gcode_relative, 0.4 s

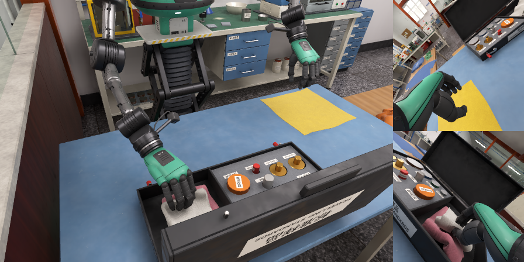R 668 -234 47, 35 11 -93, 88 31 36, 2, tips 16 40 123, 20 57 125, 4 56 125, -12 54 122, -28 57 109. L 430 285 145, 2 0 -100, -100 3 -2, 39, tips 14 -20 124, 21 -75 126, 4 -74 125, -12 -74 122, -28 -76 109. Base. Camera 1025 -368 546, -72 33 -61, 41 91 1

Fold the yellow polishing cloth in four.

T1 G91 G1 X0.0 Y0.0 Z0.0 A0.0 B0.0 C0.0 S11.5
T1 M100 (thumb) -0.2 -2.7 0.5
T1 M100 (index) 0.0 3.6 0.2
T1 M100 (middle) -0.1 3.2 0.1
T1 M100 (ring) 0.0 3.4 -0.1
T1 M100 (little) -0.2 2.2 0.0
T2 G91 G1 X0.0 Y0.0 Z0.0 A0.0 B0.0 C0.0 S39.8
